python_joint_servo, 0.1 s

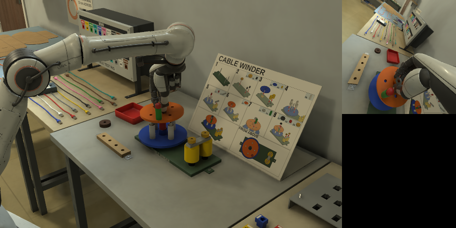R joints 34 24 68 5 101 -116, 625 -219 144, -1 0 -100, 66 75 -1, 18, tips 21 49 176, 34 87 178, 8 89 177, -15 61 80, -31 60 72. Torso joints 307. Base. Camera -357 -873 700, 76 48 -45, 52 -85 -2
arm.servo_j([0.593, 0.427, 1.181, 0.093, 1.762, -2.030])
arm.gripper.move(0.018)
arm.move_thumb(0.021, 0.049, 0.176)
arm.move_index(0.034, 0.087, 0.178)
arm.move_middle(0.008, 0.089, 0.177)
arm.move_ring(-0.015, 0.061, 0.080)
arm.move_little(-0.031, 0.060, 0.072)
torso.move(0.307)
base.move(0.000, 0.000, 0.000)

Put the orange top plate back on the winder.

arm.servo_j([0.594, 0.425, 1.194, 0.100, 1.749, -2.032])
arm.gripper.move(0.003)
arm.move_thumb(0.024, 0.072, 0.168)
arm.move_index(0.031, 0.074, 0.173)
arm.move_middle(0.008, 0.078, 0.173)
arm.move_ring(-0.014, 0.061, 0.079)
arm.move_little(-0.030, 0.059, 0.073)
